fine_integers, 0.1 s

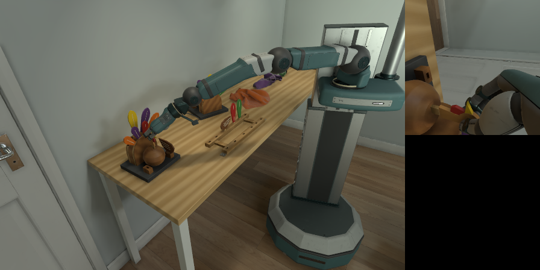R 507 -742 159, -16 -71 -69, 97 -25 4, 2, tips 14 39 124, 24 56 125, 6 56 125. Base. Camera 1217 -225 653, -79 -32 -52, -34 94 -7
50671,-74228,15877,19820,15088,-8218,230,1437,3874,12413,2351,5613,12497,596,5595,12509,0,0,0

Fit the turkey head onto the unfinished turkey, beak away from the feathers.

50671,-74151,15469,19759,15027,-8266,0,1440,4628,12200,2303,5270,12339,564,5251,12377,5,0,-2
